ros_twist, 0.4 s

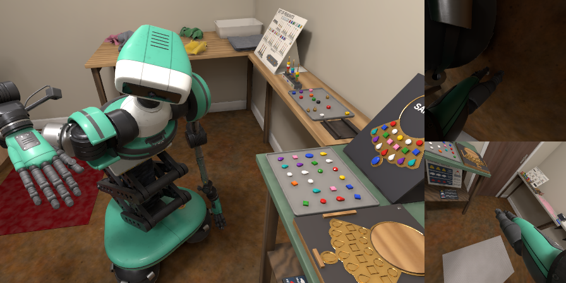R 342 -377 921, 0 1 -100, 100 0 0, 30, tips 55 104 74, 27 143 97, 5 153 102, -18 145 97, -40 123 85. L 165 393 80, 28 74 -62, -27 68 69, 48, tips 68 -88 86, 34 -146 93, 5 -157 97, -23 -148 93, -49 -124 82. Base. Camera 942 -469 1334, -59 59 -55, 73 69 -4

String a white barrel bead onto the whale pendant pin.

right_twist: {linear: {x: 0.000, y: 0.000, z: 0.000}, angular: {x: 0.00, y: 0.00, z: 0.00}}
right_gripper: {position: 0.029}
right_thumb: {thumb_x: 0.000, thumb_y: 0.000, thumb_z: 0.000}
right_index: {index_x: 0.000, index_y: 0.000, index_z: 0.000}
right_middle: {middle_x: 0.000, middle_y: 0.000, middle_z: 0.000}
right_ring: {ring_x: 0.000, ring_y: 0.000, ring_z: 0.000}
right_little: {little_x: 0.000, little_y: 0.000, little_z: 0.000}
left_twist: {linear: {x: 0.002, y: 0.005, z: -0.002}, angular: {x: 0.00, y: 0.00, z: 0.00}}
left_gripper: {position: 0.049}
left_thumb: {thumb_x: 0.000, thumb_y: 0.000, thumb_z: 0.000}
left_index: {index_x: 0.000, index_y: 0.000, index_z: 0.000}
left_middle: {middle_x: 0.000, middle_y: 0.000, middle_z: 0.000}
left_ring: {ring_x: 0.000, ring_y: 0.000, ring_z: 0.000}
left_little: {little_x: 0.000, little_y: 0.000, little_z: 0.000}
cmd_vel: {linear: {x: 0.000, y: 0.000}, angular: {z: 0.000}}
